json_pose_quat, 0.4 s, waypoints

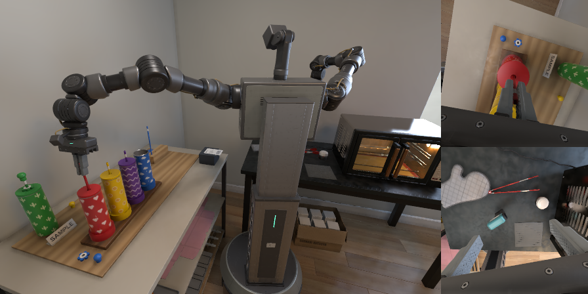R 563 -387 1185, 0 0 -100, 0 -100 0, 110. L -358 740 1159, -16 3 -99, 20 98 0, 7. Base. Camera -942 248 1532, 90 2 -43, 3 -100 0
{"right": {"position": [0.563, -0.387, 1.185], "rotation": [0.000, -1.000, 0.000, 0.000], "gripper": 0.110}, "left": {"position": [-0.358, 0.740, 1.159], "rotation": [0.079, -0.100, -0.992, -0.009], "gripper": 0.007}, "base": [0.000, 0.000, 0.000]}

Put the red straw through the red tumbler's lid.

{"right": {"position": [0.564, -0.387, 1.184]}, "left": {"position": [-0.357, 0.740, 1.104], "rotation": [0.080, -0.100, -0.992, -0.009], "gripper": 0.004}, "base": [0.000, 0.000, -0.001]}
